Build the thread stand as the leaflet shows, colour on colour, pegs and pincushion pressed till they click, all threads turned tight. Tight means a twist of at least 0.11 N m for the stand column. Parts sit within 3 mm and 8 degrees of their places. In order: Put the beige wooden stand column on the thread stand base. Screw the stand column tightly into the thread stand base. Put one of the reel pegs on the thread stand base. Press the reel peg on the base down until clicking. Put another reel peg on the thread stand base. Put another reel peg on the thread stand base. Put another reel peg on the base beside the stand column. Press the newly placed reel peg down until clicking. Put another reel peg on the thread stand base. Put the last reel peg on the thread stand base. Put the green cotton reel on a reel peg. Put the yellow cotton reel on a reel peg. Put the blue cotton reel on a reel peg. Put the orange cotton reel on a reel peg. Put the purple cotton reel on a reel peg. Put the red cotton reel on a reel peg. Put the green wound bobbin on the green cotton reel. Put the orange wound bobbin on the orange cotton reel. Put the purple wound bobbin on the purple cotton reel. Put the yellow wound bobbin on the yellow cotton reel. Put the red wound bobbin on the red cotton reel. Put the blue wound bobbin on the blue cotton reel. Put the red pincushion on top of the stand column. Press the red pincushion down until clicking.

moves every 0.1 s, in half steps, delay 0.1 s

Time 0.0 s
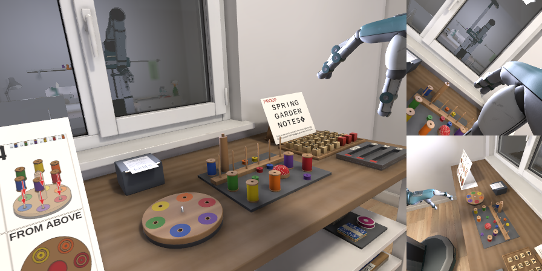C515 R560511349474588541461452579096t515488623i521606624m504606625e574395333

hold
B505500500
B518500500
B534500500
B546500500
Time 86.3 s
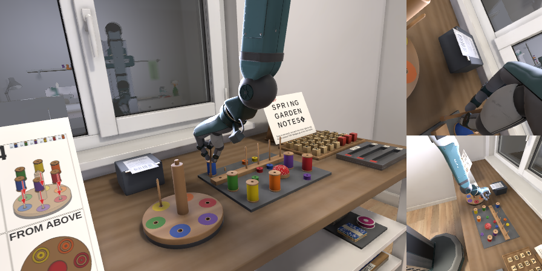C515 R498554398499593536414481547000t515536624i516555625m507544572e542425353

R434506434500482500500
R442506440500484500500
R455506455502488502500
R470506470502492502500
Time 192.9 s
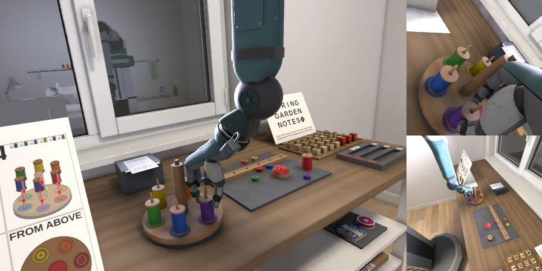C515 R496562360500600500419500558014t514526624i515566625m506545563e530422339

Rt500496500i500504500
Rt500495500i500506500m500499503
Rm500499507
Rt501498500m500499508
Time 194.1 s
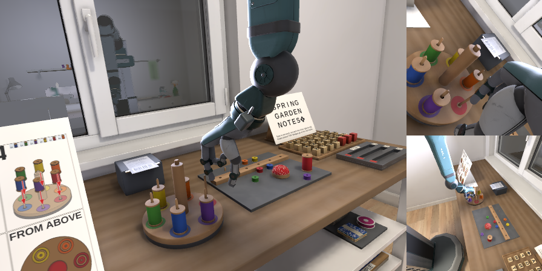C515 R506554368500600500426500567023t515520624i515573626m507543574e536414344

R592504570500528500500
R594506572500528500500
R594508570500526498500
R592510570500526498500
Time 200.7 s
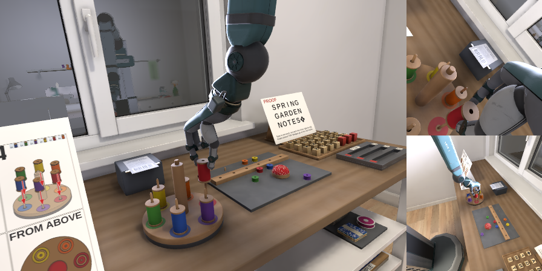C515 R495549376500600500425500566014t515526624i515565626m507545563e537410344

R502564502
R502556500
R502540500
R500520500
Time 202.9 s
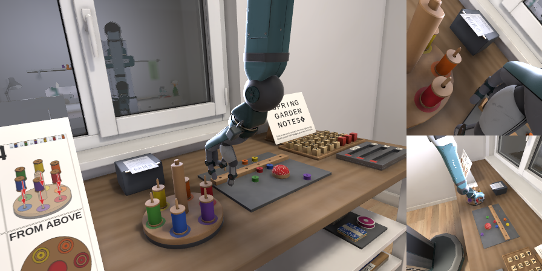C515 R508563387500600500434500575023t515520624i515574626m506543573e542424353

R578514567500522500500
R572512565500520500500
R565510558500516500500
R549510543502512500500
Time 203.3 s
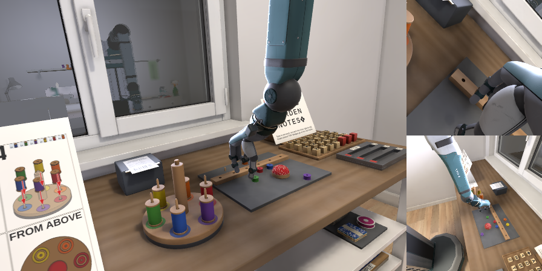C515 R523566400500600500446500584023t515520624i515574626m506543573e553427361

R534508528500508500500
R519504513
hold
hold
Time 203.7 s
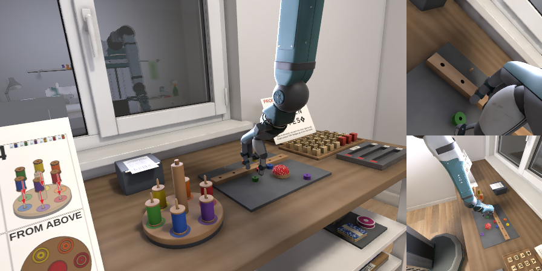C515 R530568406500600500452500588023t515520624i515574626m506543573e558429364

R500500502
R500500502500500500500
R500502500t500505500i500495500
R500512500
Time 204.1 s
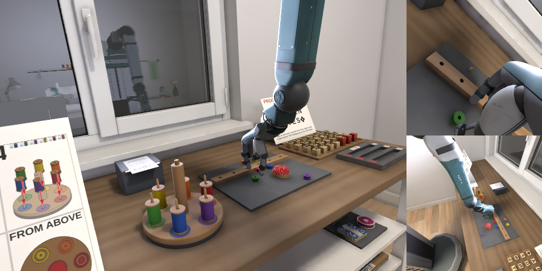C515 R530568407500600500452500588023t515520624i515574626m506543573e558430364

R500524500t500502500i500497499
R500530500t500505499i500493498m500500499
R500526500t500501500i500497500m500500501
Rt500504499i500494499m500500499
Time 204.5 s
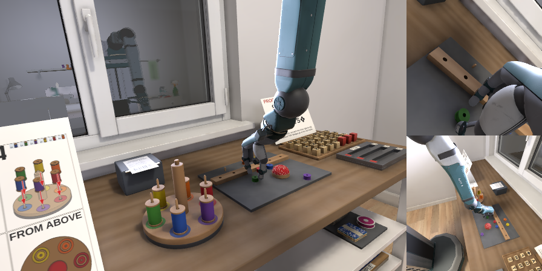C515 R530572407500600500452500588016t515525624i515568625m506543573e558434364

R500504500t501507498i501492498m500500497
Rt500499500i500503500m500501501
hold
Ri499504501
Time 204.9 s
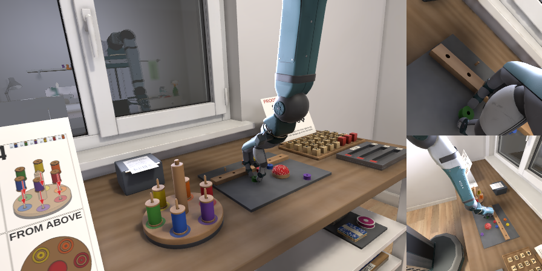C515 R530574407500600500452500588009t516529623i516563624m506543572e558436364

Rt500503500i500496500m500500499
Rt500503501i500498501m500500501
Rt500504501i500497501m500500501
Rt500503500i500496500m500500501
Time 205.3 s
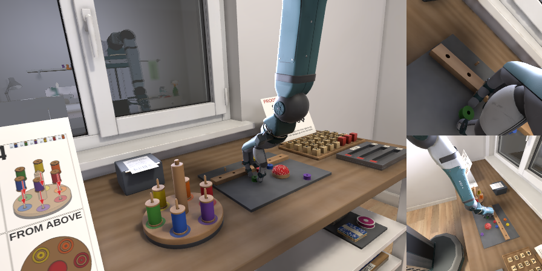C515 R530574407500600500452500588011t515529624i516565625m506544573e558436364

Rt500505500i500494500
Rt500505500i500493500
Rt500503499i500496499m500500499
Rt500507498i501493497m500500497
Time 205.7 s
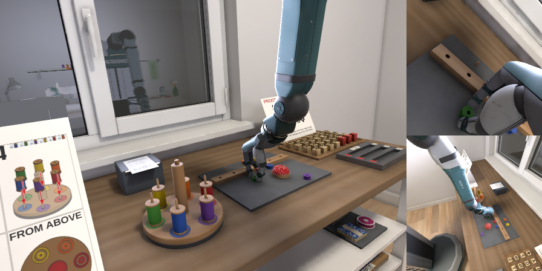C515 R530574407500600500452500588007t515531625i515562626m506544574e558435364

hold
R498498500t500510498i501492498m500500497
R486488493500496500500t501510498m500500497
R467476486500492500500
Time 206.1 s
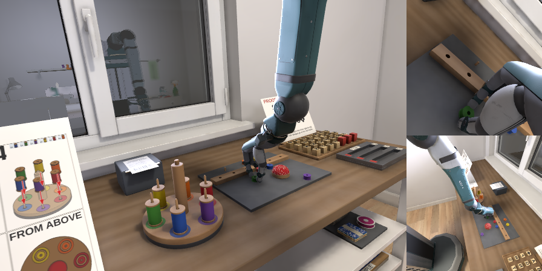C515 R530574407500600500452500588007t515531625i515562625m506544572e558435364

R439464480500486500500t501508498i501491498m500500497
R417460475500482500500
R404456470500480500500m500500497
R400454466500480500500
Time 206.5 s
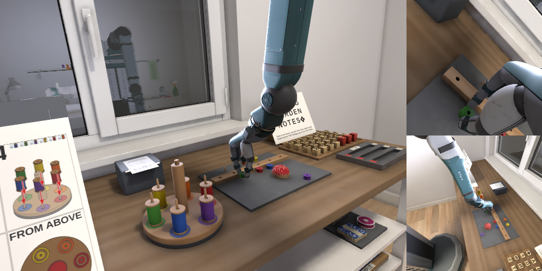C515 R519567403500600500444500583006t515532625i515562626m506544568e552430361

R398452464500480500500m500500497
R400452460500482500500
R401454454500482500500
R403454450500482500500
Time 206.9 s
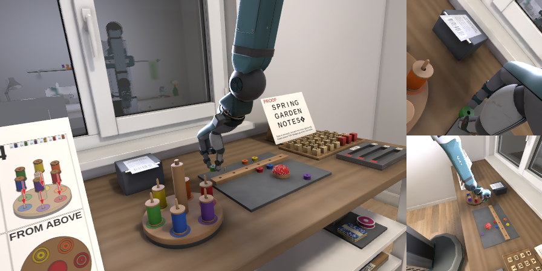C515 R498557396500600500433500574006t515532625i515562626m506544565e542423353

R407454442500480500500
R412454435500480500500
R420458425500480500500
R431466416500480500500
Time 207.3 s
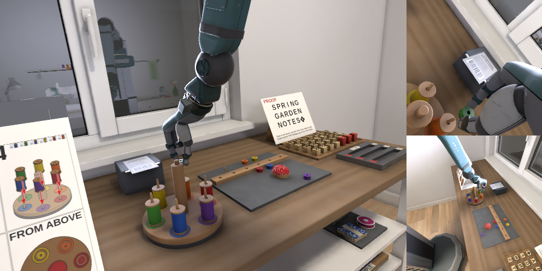C515 R479548384500600500423500563006t515532625i515562626m506544565e534416343

R448480407500482502500
R466494404498484502500
R483510425498488500500
R495520454500492500500
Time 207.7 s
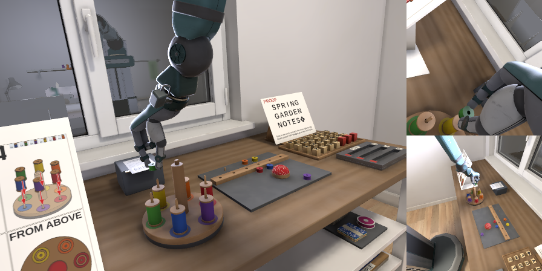C515 R468543366500600500415500553006t515532625i515562626m506544565e528412333

R499516478500496500500
hold
hold
hold
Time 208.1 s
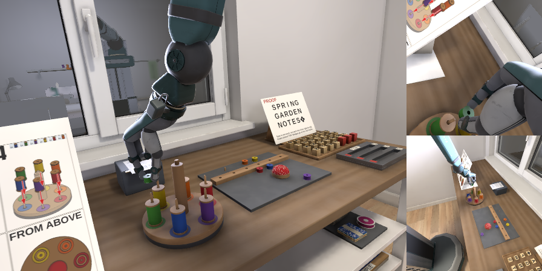C515 R468546360500600500413500549006t515532625i515562626m506544565e526413331

R500514500
R500530500
R500534500
R502530500
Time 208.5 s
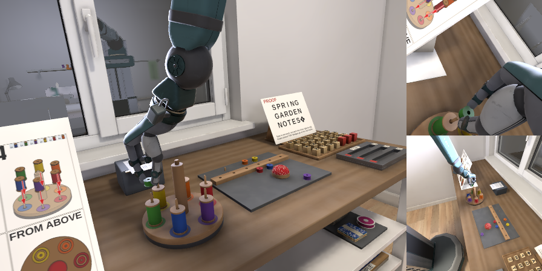C515 R468549360500600500413500549006t515532625i515562626m506544565e526416331

R500524500
R500524500
R500524500
R502524500
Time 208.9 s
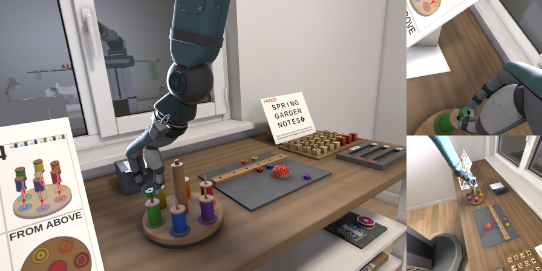C515 R468554360500600500413500549006t515532625i515562626m506544565e525421331

R502516500
hold
hold
Rt501506498i501493498
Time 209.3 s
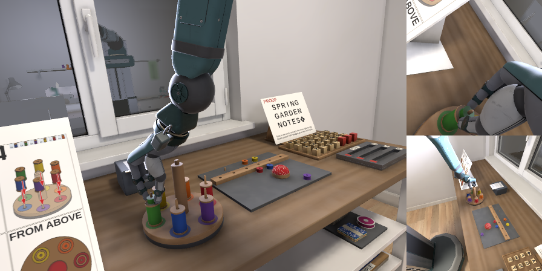C515 R468558360500600500413500549007t515531625i515562626m506544565e525424332

R500500500t500502499i500498499
Rt500499500i500501500
Rt500497500i500503500
Rt500495500i499505500
Rt500493500i499508499m500499504
Rt501497500i500505500m500499505
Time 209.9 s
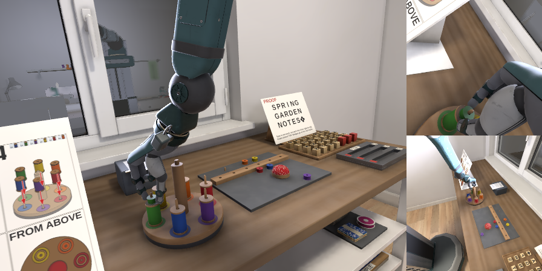C515 R468558360500600500413500549013t515527625i515566626m506544565e525424332

Ri500502500m500500503
R500496500t500501500i500499500m500500502
R500480500m500500502
R500458500
